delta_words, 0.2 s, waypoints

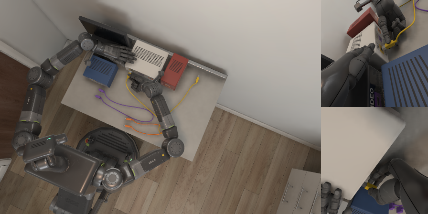R -171 1321 374, -81 17 56, 13 99 -10, 6, tips 15 36 124, 24 56 126, 6 57 125, -10 43 56, -22 42 50. L -242 1319 470, 17 99 0, -97 16 18, 30, tips 56 -104 75, 27 -143 98, 5 -154 101, -18 -143 99, -40 -123 85. Base. Camera 1363, 0 99 15, 100 0 0

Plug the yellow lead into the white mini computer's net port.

R down 1 away 1 tipaway 0 close 6t511552463i493470483m498473482r500500500l500500500 L left 7 down 23 away 3 tipnear 1 ccw 1 tipleft 7 close 15t500500500i503504504m490527521r500506506 B500500500
